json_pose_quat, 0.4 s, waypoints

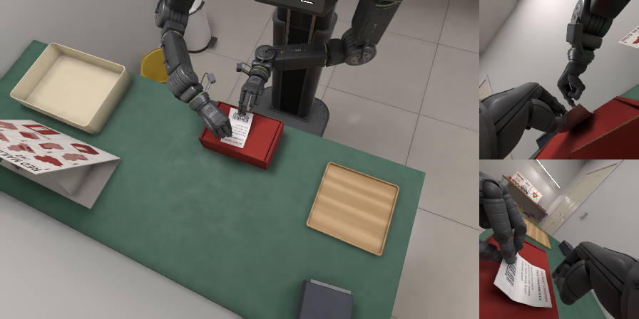R 438 -52 115, 16 37 -91, 37 83 41, 0, tips 17 37 68, 14 41 105, 5 37 62, -9 34 56, -19 33 50. L 353 -46 113, 84 3 -53, -53 -11 -84, 0, tips 13 -32 104, 19 -41 105, 5 -42 104, -8 -36 47, -18 -35 43. Base. Camera 734 192 869, -29 -22 -93, -40 91 -9
{"right": {"position": [0.438, -0.052, 0.115], "rotation": [0.042, 0.204, 0.957, 0.203], "gripper": 0.000, "thumb": [0.017, 0.037, 0.068], "index": [0.014, 0.041, 0.105], "middle": [0.005, 0.037, 0.062], "ring": [-0.009, 0.034, 0.056], "little": [-0.019, 0.033, 0.050]}, "left": {"position": [0.353, -0.046, 0.113], "rotation": [0.332, -0.659, 0.577, -0.350], "gripper": 0.000, "thumb": [0.013, -0.032, 0.104], "index": [0.019, -0.041, 0.105], "middle": [0.005, -0.042, 0.104], "ring": [-0.008, -0.036, 0.047], "little": [-0.018, -0.035, 0.043]}, "base": [0.000, 0.000, 0.000]}

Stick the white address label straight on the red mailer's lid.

{"right": {"position": [0.438, -0.045, 0.093], "rotation": [0.044, 0.204, 0.956, 0.204], "thumb": [0.018, 0.037, 0.068], "middle": [0.005, 0.036, 0.062], "ring": [-0.008, 0.034, 0.056]}, "left": {"position": [0.353, -0.047, 0.113], "rotation": [0.333, -0.658, 0.577, -0.350], "thumb": [0.014, -0.042, 0.100], "index": [0.017, -0.034, 0.103], "middle": [0.004, -0.037, 0.102], "ring": [-0.008, -0.035, 0.047]}}
